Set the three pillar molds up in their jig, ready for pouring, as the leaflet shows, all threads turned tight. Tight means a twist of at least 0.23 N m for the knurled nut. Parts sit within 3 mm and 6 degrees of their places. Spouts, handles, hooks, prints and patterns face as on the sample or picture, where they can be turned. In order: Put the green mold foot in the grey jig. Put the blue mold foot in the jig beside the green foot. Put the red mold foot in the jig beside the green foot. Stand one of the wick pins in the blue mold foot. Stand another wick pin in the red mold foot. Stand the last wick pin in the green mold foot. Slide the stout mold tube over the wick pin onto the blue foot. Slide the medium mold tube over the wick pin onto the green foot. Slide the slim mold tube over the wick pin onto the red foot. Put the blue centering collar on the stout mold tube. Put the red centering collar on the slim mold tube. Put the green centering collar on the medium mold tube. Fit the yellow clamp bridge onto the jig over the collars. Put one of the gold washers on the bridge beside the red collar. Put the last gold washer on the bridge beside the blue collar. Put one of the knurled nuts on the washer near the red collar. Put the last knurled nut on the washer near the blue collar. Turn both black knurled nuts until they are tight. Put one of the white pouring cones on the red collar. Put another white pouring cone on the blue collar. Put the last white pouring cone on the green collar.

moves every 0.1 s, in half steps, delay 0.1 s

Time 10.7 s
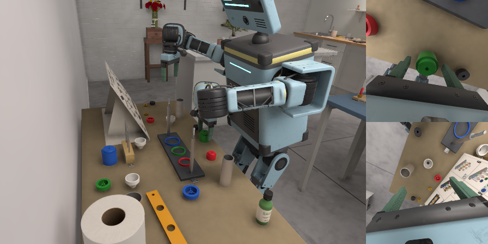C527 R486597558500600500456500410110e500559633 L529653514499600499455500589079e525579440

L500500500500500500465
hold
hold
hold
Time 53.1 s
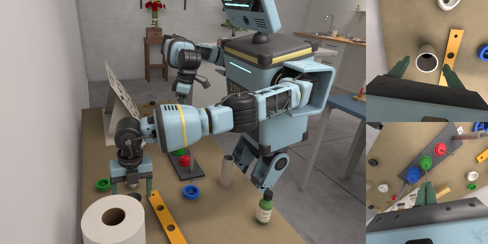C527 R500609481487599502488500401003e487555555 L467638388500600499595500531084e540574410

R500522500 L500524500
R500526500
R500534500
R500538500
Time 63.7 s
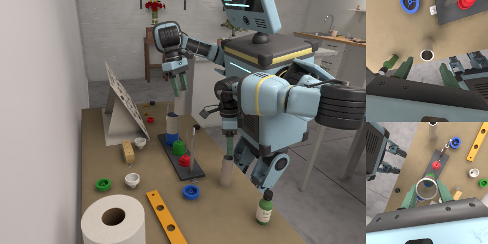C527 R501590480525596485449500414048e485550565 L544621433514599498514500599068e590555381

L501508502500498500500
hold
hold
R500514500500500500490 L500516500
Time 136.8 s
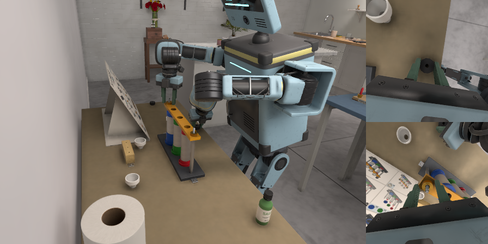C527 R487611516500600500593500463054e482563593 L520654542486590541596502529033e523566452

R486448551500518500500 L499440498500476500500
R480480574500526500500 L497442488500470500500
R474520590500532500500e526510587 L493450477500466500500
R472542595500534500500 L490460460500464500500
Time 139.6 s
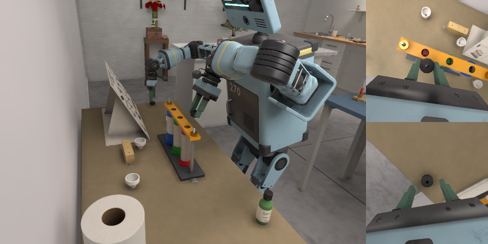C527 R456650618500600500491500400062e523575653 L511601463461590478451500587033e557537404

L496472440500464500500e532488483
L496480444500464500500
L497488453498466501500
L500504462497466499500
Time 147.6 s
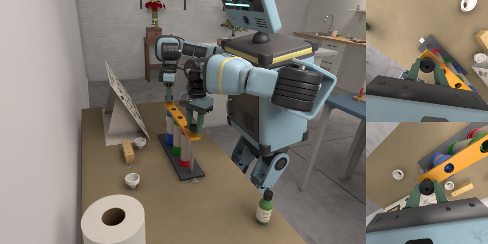C527 R487609516500600500491500400032e483560593 L512608444499600499430500572033e567550391

R500508500501610502500e502492499 L497500499500606500500
R502508499501610502500e502492499 L498500501501606502500
R501506497500608500500e502492499 L498500501501606502500
R501506497500608500500 L498500501500606500500
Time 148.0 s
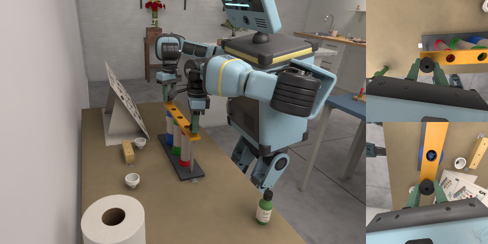C527 R487609516500600500415500447032e483558593 L512608444499600499513501599033e567553390

R499506498501610502500 L498500501500606500500e497508499
R499506498500610500500 L498500501503606501500
R499506498500610500500 L498500501501608502500
R499506498501610502500e504484498 L498500501500608500500e498506501
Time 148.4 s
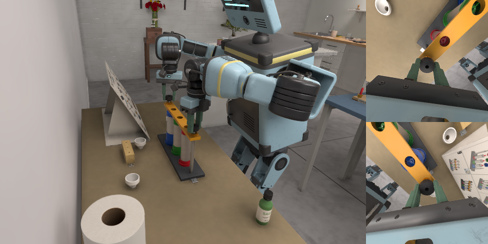C527 R487609516500600500401500515032e483556594 L512608444499600500573501568033e566555390

R499506498501610502500 L498500501500606500500
R499506498501608502500 L499500503500606500500
R499506498501610502500 L499502503500606500500e497508499
R499504498501610502500 L499502503502606499500
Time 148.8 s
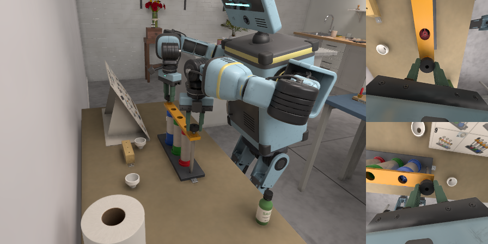C527 R487610516500600500443500582032e484554594 L512608444499600499600501494033e566557390

R499504498501610502500e503484496 L499502503500606500500
R499504498501608502500 L501502502500606500500
R499504498501610502500 L501502502502606499500e500506500
R497504499501610502500 L501502502502606499500
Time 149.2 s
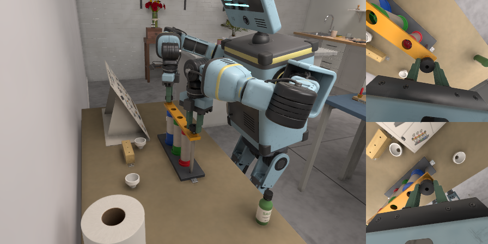C527 R487610516500600500531500595032e485550594 L511608444499600499558500419033e565559390

R497504499502610499500e505480496 L500502500500608500500
R499504498502608499500 L500502500500606500500e499506498
R500504500503602501500 L500502500500606500500
R500504500500564500500 L500502500500606500500
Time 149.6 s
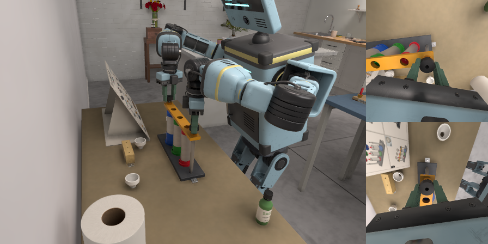C527 R487610516500600500586500552032e486547593 L511608444499600499492499400033e565560390

R500504500500524500500 L500502500500598500500e500506500
L500502500500562500500
L500502500500524500500
hold
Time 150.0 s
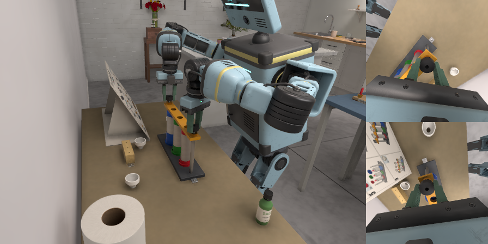C527 R487610516500600500597500525032e486545593 L511608444499600499433499426033e565561390

hold
R500504500502498499511 L499502498500498500511
hold
R499500498500500500500
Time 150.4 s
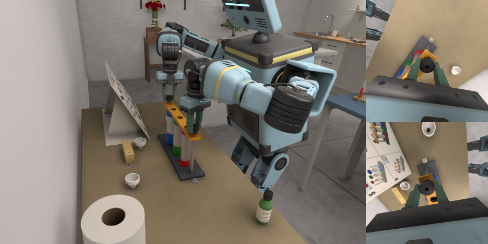C527 R487610516500600501597500526043e486545593 L511608444499600499431499428042e565562390

hold
R500498500500492500500 L501500502500492500500
R500500500500456500500 L501500502500456500500
R500502500500416500500 L500500500500416500500
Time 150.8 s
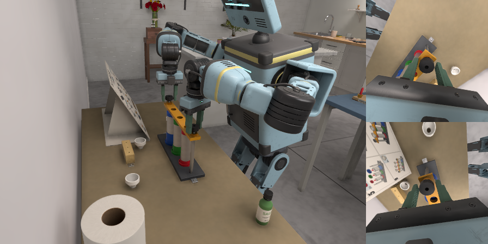C527 R487610516500600501596500528043e486545593 L511609444499600499433499426044e565562390

R498502501500396500500 L500500500500396500500e502490499
R498500501500392500500 L500500500500392500500
R501500502500392500500e496512502 L500500500500392500500
R500500500500392500500 L500500500500392500500
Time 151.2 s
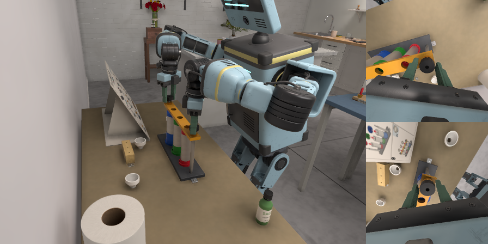C527 R487610516500600501555500584043e485549593 L511609444499600499497499400044e565560390

R500502500500392500500 L500502500500392500500e503490501
R500500500500394500500 L500502500500392500500
R500500500500392500500 L500500500500392500500
R500502500500392500500 L500502500502392499500e502490499
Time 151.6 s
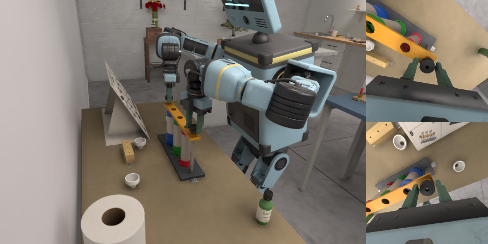C527 R487610516499600500478500598043e484552594 L511608444499600499570500429044e566558390

R500500500500392500500e497508499 L500500500500392500500
R500500500500392500500 L500498500500392500500
R500498500500392500500 L500498500500392500500
R500502500500392500500 L500502500500392500500
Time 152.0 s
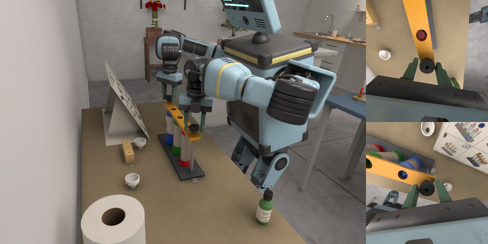C527 R487610516499600500414500551043e484555594 L511608444499600499600501502044e566556390

R500500500500392500500 L500500500500392500500e503488501
R500500500500392500500 L500500500500392500500
R500500500500394500500e499506498 L500500500500392500500
R500502500500392500500 L500502500500392500500
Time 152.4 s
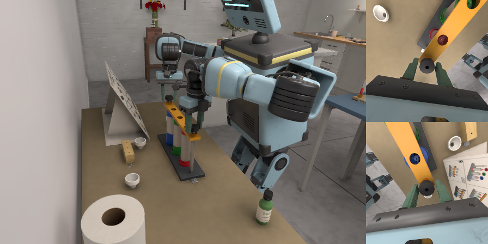C527 R487610516500600499404500473043e483558594 L511608444499600499567501574044e566554390

R500500500500392500500 L500500500500392500500e503488501
R500502500500392500500 L500500500502392499500
R500500500500392500500 L500498500500392500500
R500500500502392499500e499504498 L500500500500392500500e504486503
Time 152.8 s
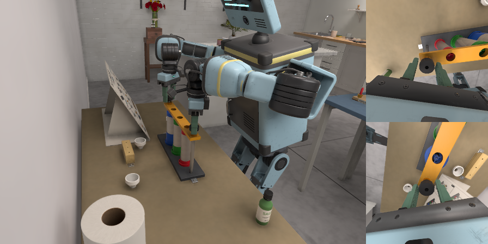C527 R487610516500600499453499412043e483560594 L511608444499600499493501600044e566552391

R500500500500394500500 L500500500500392500500
R500500500500394500500 L500500500500392500500
R501502502502392499500 L500502500500394500500e503490501
R500500500500392500500 L500500500500392500500
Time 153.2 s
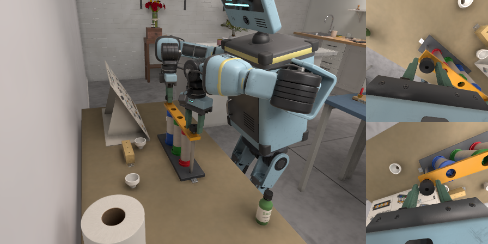C527 R487610516500600500531500405043e482562593 L511608444500600499422500563044e567550391

R500500500500392500500e499504498 L500500500500392500500
R500500500500396500500 L500500500500396500500
R500500500500412500500 L500500500500412500500e505484502
R500500500500428500500 L500500500500428500500
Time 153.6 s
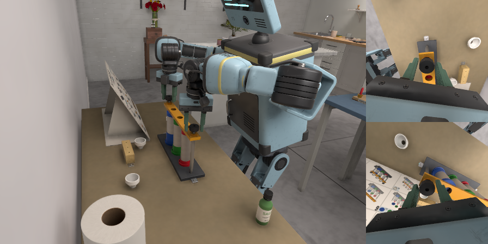C527 R487610516500600500590500457043e482564593 L511608444500600499401500488044e567548392

R500500500500436500500e497518495 L501500502500436500500e503478507
R500500500500454500500e497534493 L500500500500452500500e504470509
R500500500500480500500
L500498500500496500500
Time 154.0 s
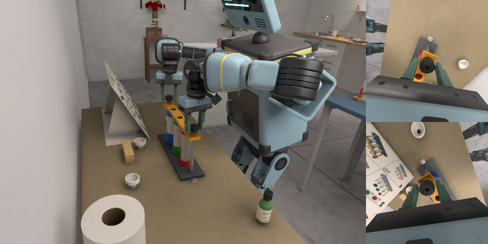C527 R487610516500600500600500502043e482568592 L511608444499600500417499444044e568543393

hold
hold
hold
R498500501500500500480 L500502500500500500480
hold
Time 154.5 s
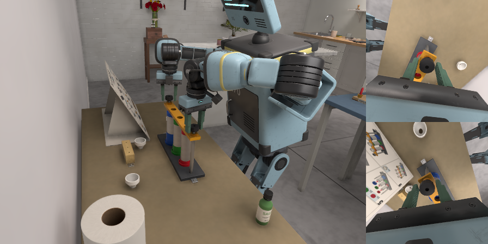C527 R487610516500600500600500504043e482569592 L511608444499600500418499443044e568542393

L500500500
R498500501
R498500501500510500500 L500500500500512500500
R500500500501550502500 L500500500500550500500
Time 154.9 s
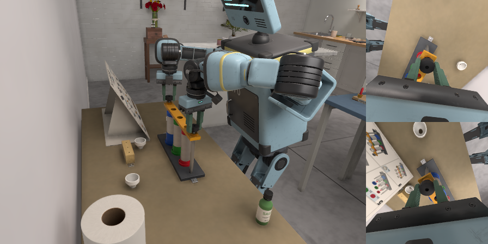C527 R487610516500600500600500502033e482569592 L511608444499600500416499445033e568542393

R500500500501588502500 L500500500500588500500e502508495
R500500500500604500500 L500500500500604500500
R500500500500608500500 L500500500500606500500
R500500500501608502500 L500500500500608500500e501514493
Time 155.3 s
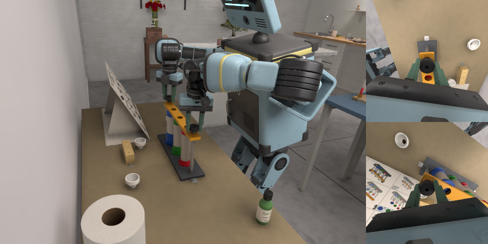C527 R487610516500600500582500443033e482568592 L511608444500600499400500504033e568544393

R500500500501608502500 L500500500500608500500
R500500500500608500500 L500498500500608500500
R500500500501608502500 L500498500503608501500e499510498
R498500501501608502500 L498498501502608499500
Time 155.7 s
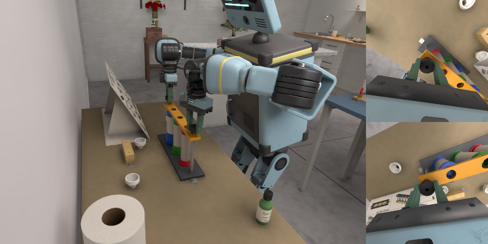C527 R487610516501600500515500401033e482567592 L512609444499600499434500575033e567548392

R500500500500608500500 L498498501500608500500
R500500500500608500500e500488500 L498498501501608502500e500510496
R500500500500608500500 L498498501501608502500
R500500500500608500500 L498498501500608500500
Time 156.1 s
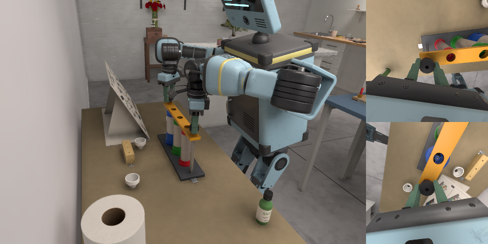C527 R487610516500600500439500421033e482566593 L512609444499600499509501600033e567550391

R500500500500608500500 L498498501502608499500e499510498
R500500500500608500500 L498498501502608499500
R500500500500606500500 L498498501500608500500
R500500500500608500500 L498498501501608502500e499508498
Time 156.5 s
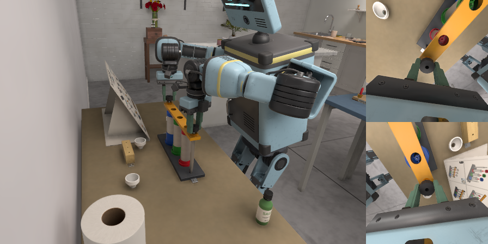C527 R487610516500600500401500490033e482564593 L512609444500600499579501562033e566553391

R500500500500608500500 L498498501502608499500
R500500500500608500500e502486499 L498498501500608500500
R500500500500608500500 L498498501500608500500
R500500500500608500500 L498498501500608500500e499506498
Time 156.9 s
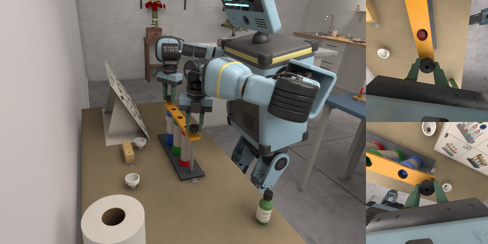C527 R487610516500600500424500565033e482562593 L512609444500600499599500486033e566555390

R500500500500608500500 L498498501500608500500
R500500500500608500500 L500498500500608500500
R500500500500608500500 L500498500502608499500e500506500
R500500500500608500500 L500498500502608499500
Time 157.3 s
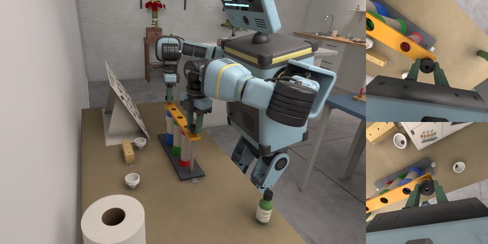C527 R487610516500600500495500600033e483560593 L511609444500600499558499418033e566557390

R500500500500608500500 L500498500500608500500
R500500500500608500500e502484499 L500498500501608502500e499506498
R500498500500600500500 L500498500501600502500
R500498500500572500500 L500498500500570500500
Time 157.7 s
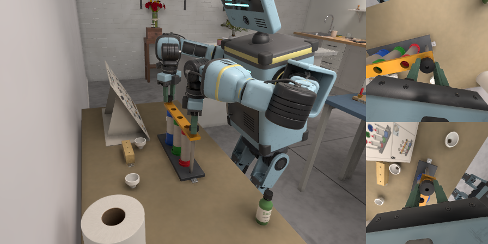C527 R487610516500600500568500573033e483558593 L511609444499600499481499402033e565559390

R499498498500542500500 L500498500500542500500
R500498500500530500500 L500498500500530500500
R499498498500528500500 L500498500500528500500
R499498498500526500500 L500498500500528500500e501494502
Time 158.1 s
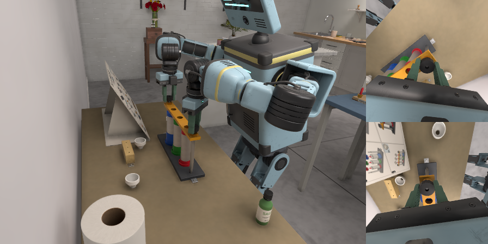C527 R487610516500600500589500546033e483557593 L511609444499600499450499413033e565560390

R499498498500526500500 L500498500500528500500
R503498496500526500500e511450495 L500498500500528500500
R501498497500522500500e520420495 L500498500500522500500
R499498498500512500500
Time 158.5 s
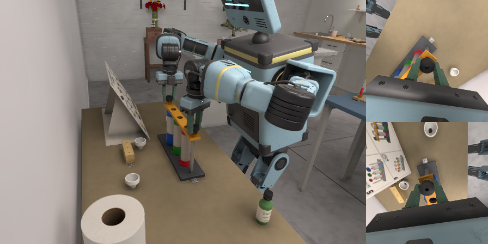C527 R487610516500600501596500528033e484552593 L511609444499600499433499426033e565560390

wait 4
L500496500
hold
hold
R499498498500500500510 L500494500500500500511
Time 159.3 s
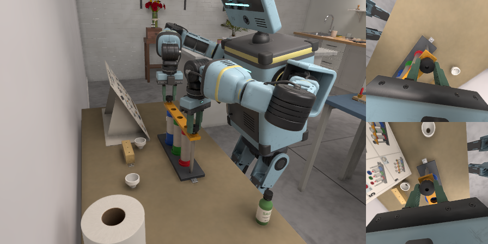C527 R487610516500600501597500524033e486546593 L511609444499600499431499427033e565560390

hold
hold
hold
hold
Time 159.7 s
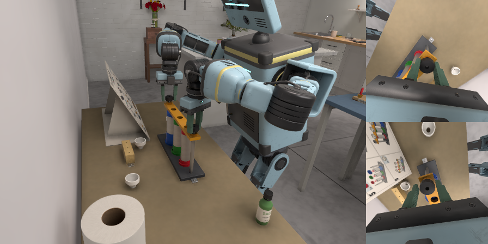C527 R487610516500600501597500524043e486546593 L511609444499600499431499427038e565560390

hold
R500502500500480500500 L500504500502480499500
R500500500500438500500e498504501 L500502500500438500500
R500500500500404500500 L500500500500406500500
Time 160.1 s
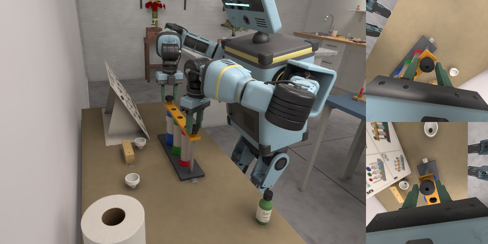C527 R487610516500600501593500536043e486546593 L511608444499600500441499419044e565560390

R500498500500394500500 L500500500500394500500e502490499
R500500500500392500500 L500500500500392500500
R500500500500392500500 L500500500500394500500
R500498500500392500500e498510501 L500500500500394500500e503488501
